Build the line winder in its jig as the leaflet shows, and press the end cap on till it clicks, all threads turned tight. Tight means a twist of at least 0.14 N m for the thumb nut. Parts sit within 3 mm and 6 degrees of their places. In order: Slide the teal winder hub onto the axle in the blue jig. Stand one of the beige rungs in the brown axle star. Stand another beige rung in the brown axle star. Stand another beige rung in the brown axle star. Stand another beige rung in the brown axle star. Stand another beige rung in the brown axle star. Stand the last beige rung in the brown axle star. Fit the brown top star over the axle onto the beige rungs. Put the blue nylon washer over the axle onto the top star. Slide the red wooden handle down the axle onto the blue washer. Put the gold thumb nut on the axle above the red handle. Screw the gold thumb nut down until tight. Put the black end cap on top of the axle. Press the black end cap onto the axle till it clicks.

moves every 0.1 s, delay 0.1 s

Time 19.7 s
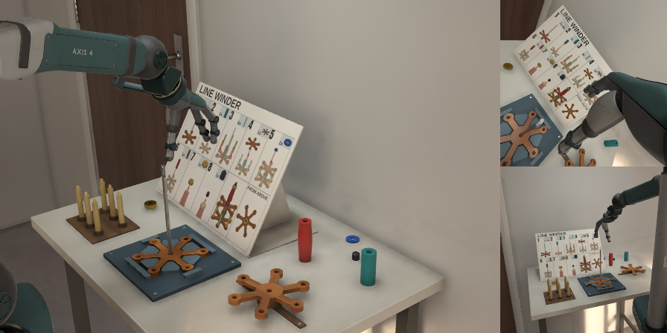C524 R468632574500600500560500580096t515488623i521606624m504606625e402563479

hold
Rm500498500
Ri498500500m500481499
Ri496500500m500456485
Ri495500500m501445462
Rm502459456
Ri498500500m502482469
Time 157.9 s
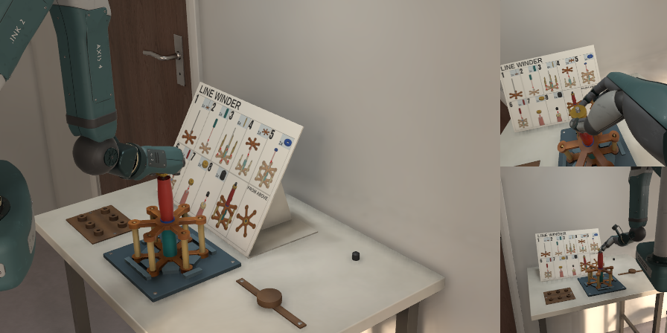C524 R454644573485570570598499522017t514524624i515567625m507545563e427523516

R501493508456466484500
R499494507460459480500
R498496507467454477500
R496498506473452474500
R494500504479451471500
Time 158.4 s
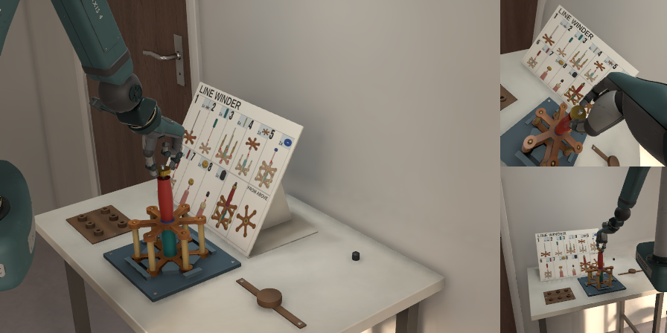C524 R454643574502600500550499586018t515523624i515568625m507545563e419515508

R492501502484451467500
R492503499491453463500
R491504497496456459500
R492506496502462454500
R493506495507469454500m500500501
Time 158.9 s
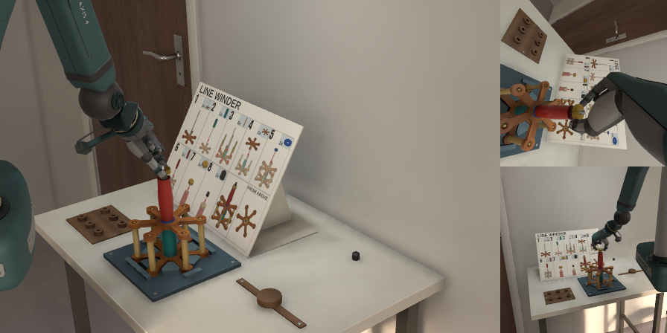C524 R453644573565574518475498597018t515523624i515568625m507545563e417517513

R495504496506481469500i500501500m500499504
R498501498503493487500i500502500m500499506
R500500499501499497500t500499500m500500506
Rm500500505
Rm500500504
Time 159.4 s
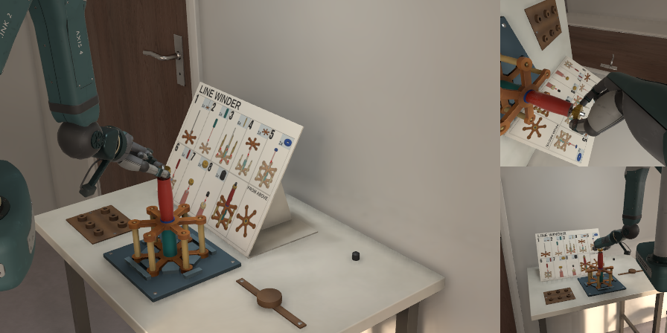C524 R452644573575559529464500593019t515523624i515570625m507544570e419522520

Ri500501500
Rm499500502
Rt501505500i500496500m499500503
R500500500499501502500i500496500
R500499501499501503500t501505500
R500499501499502504500t500499500i500496500
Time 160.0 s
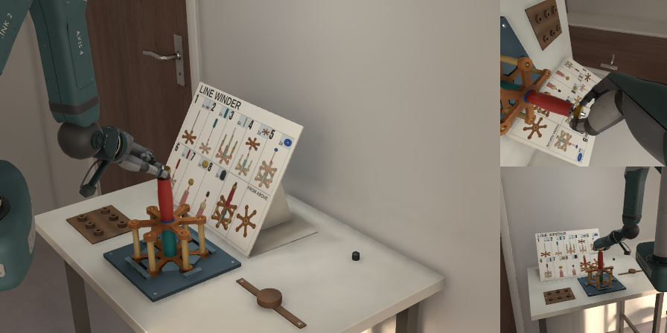C524 R452644573575561528465500594015t515525625i515568625m506543574e419522519

R503498502497508514500i500496500
R505496504494519531500t500502500i499500500
R507494504494531543500t500508499i500498499m500500499
R507494503498539545500t501511498i501493498m500500497
R507496503504544541500t501512497i501491497
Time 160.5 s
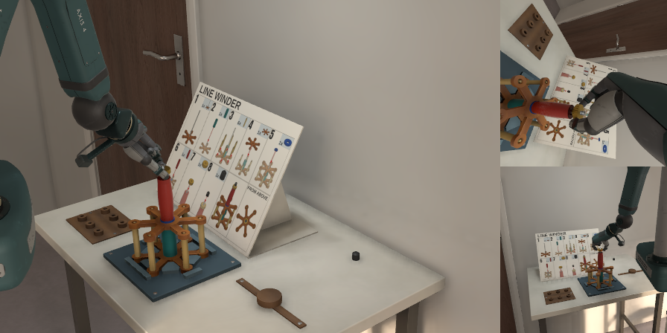C524 R453644574545589503496498600014t514526625i515566625m506544574e417515510

R507497501510547536500t502511497i501491498m500500497
R506498498515548532500t502512497i501491498m500500497
R506500495520548529500m500500497
R504501493526547525500m500500497
R503503491532545523500m500500497
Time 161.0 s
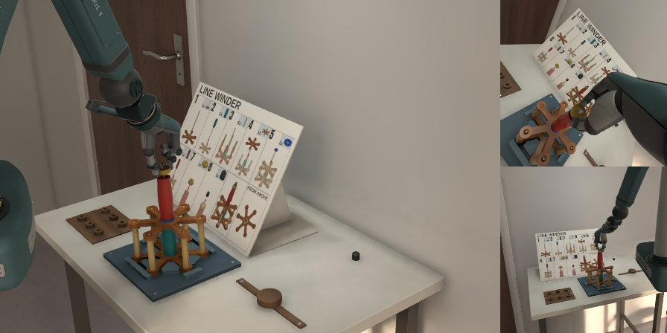C524 R454643574485597520578499563013t514527624i515566625m506544569e420515508

R501504491539541520500
R500506491546535516500t503511498m500500497
R499505492539524511500
R499503495521511505500m500500497
hold
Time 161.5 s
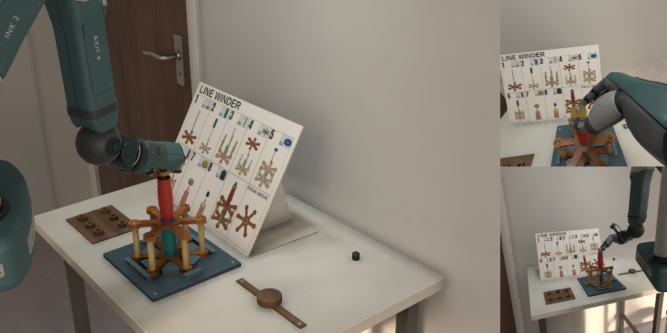C524 R454644572487563577599500516013t514527624i515566625m506544565e429526519

R500500499501500500500
Rt503511497m500501499
R501500500499500500500t502505499i501495499
R501499501496499500500t499500500i500501500m500500501
R501498504485492496500t500498500i500502500m500499501
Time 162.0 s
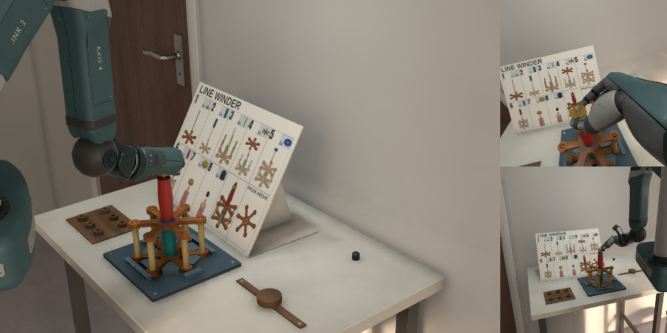C524 R454644572487564576599500517015t514525625i515567625m506544563e428526519

R501496507468481491500t500497500i500504500
R501494508458470486500
R500494507459462482500i500502500
R499496507465457479500t500499500
R497498506471454476500
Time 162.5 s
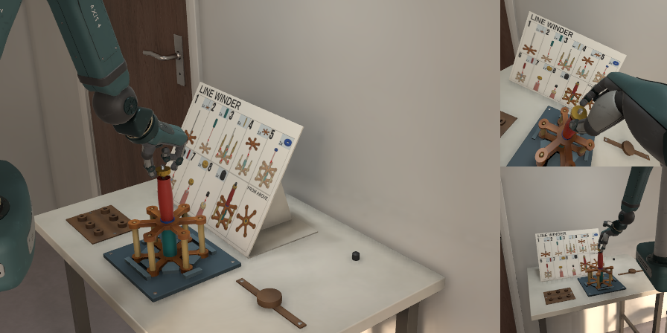C524 R454644574486597519576498565019t514523625i515570625m506544564e420515508

R495499505477452473500
R493500503482451469500
R492501500488452465500m500500501
R491503498494455462500t501500500m500500505
R492505496499459457500m500500506
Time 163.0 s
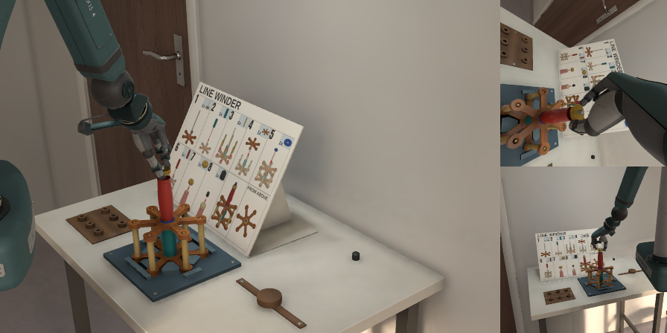C524 R453643574540592501501498600020t514522625i515570625m506544565e416515510

R493507495505465453500m500500506
R494505495507475461500m500500502
R496503497504488479500m500500502
Rt500501500m500500502
R500500500501500499500
